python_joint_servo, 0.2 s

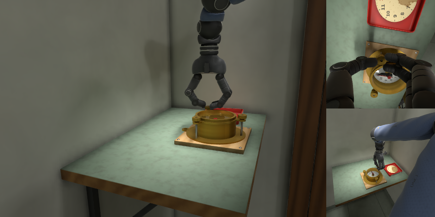R joints 131 16 -128 102 -58 33 -60, 761 -33 82, 0 1 -100, -61 -79 -1, 14, tips 0 -19 158, 15 19 160, -15 17 161. Torso joints 450. Base. Camera 41 374 279, 92 -31 -23, -33 -94 -3
arm.servo_j([2.284, 0.279, -2.234, 1.775, -1.004, 0.578, -1.053])
arm.gripper.move(0.014)
arm.move_thumb(0.000, -0.019, 0.158)
arm.move_index(0.015, 0.019, 0.160)
arm.move_middle(-0.015, 0.017, 0.161)
torso.move(0.450)
base.move(0.000, 0.000, 0.000)

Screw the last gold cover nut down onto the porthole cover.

arm.servo_j([2.253, 0.298, -2.181, 1.766, -1.071, 0.557, -0.626])
arm.gripper.move(0.000)
arm.move_thumb(0.000, -0.010, 0.153)
arm.move_index(0.015, 0.010, 0.155)
arm.move_middle(-0.015, 0.008, 0.155)
